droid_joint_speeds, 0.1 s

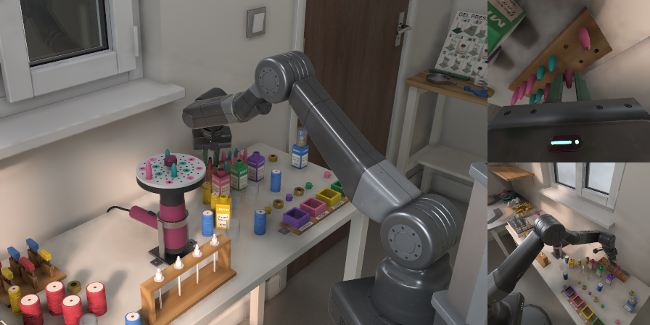R joints -28 67 46 -12 52 38, 777 262 46, 31 -2 -95, 7 100 0, 20. Torso joints 424. Base. Camera -715 583 831, 85 -24 -46, -26 -96 2

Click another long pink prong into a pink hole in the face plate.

[0.00, 0.06, -0.03, 0.01, 0.01, -0.01, 0.82, 0.000, 0.000, 0.000, 0.00]
